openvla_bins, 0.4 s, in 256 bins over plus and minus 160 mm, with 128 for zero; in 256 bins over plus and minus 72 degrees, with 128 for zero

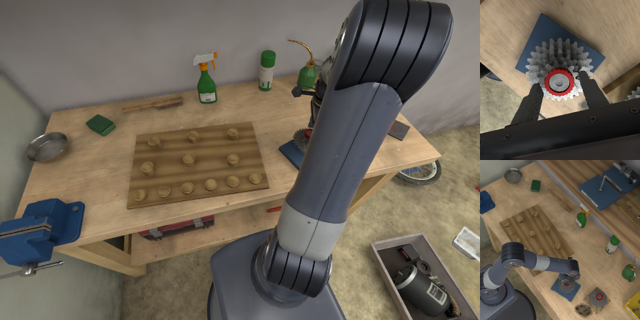R 246 -98 740, 0 57 82, 14 -81 56, 54. Camera 668, 0 -57 -82

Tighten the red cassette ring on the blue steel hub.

128 106 96 128 128 128 124
